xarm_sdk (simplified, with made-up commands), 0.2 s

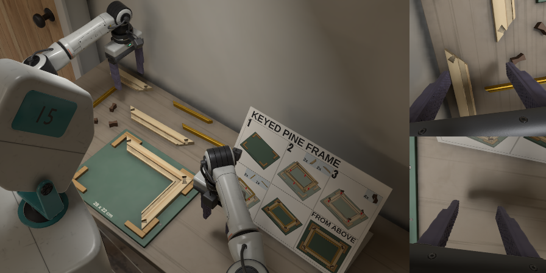R 450 -80 939, 0 0 -100, 32 -95 0, 64. L 508 559 936, -1 -1 -100, -95 -32 1, 97. Base. Camera 56 -652 2071, 35 56 -75, 84 -54 -1
right.set_servo_cartesian([450.3, -79.6, 938.7, -180.0, 0.0, 18.5])
right.set_gripper_position(428)
left.set_servo_cartesian([508.1, 559.4, 936.5, 179.5, -0.2, -71.3])
left.set_gripper_position(641)
base.move(0.0, 0.0, 0.0)

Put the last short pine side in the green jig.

right.set_servo_cartesian([450.4, -79.6, 938.9, -179.9, 0.1, 18.5])
left.set_servo_cartesian([515.3, 594.9, 932.5, 179.9, 0.1, -71.3])
